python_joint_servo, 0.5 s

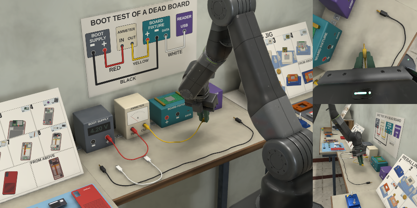R joints 3 43 100 -35 32 92, 552 -143 76, 14 -31 -94, -91 -41 0, 11. Torso joints 453. Camera -571 928 968, 70 -53 -47, -61 -79 -3
arm.servo_j([0.044, 0.751, 1.748, -0.604, 0.560, 1.608])
arm.gripper.move(0.011)
torso.move(0.453)

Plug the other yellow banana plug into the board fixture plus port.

arm.servo_j([-0.007, 0.760, 1.718, -0.373, 0.362, 0.719])
arm.gripper.move(0.000)
